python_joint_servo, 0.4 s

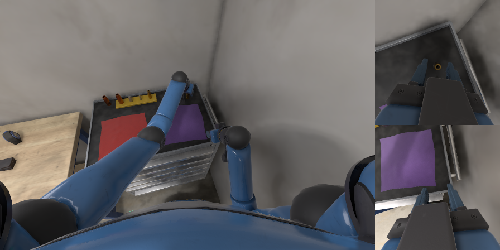R joints -11 -7 145 0 -103 0, 434 -144 1069, 56 11 -82, 19 -98 0, 49. L joints -20 46 54 0 -69 0, 759 -33 1011, 49 -18 -86, -34 -94 0, 49. Torso joints 744. Base. Camera 101 -4 1657, 54 -3 -84, -5 -100 0
right.servo_j([-0.200, -0.124, 2.525, 0.000, -1.798, 0.006])
right.gripper.move(0.049)
left.servo_j([-0.351, 0.808, 0.936, -0.001, -1.200, 0.000])
left.gripper.move(0.049)
torso.move(0.744)
base.move(0.000, 0.000, 0.000)

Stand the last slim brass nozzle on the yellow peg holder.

right.servo_j([-0.200, -0.124, 2.526, 0.000, -1.798, 0.006])
left.servo_j([-0.352, 0.864, 0.762, -0.002, -1.079, 0.001])
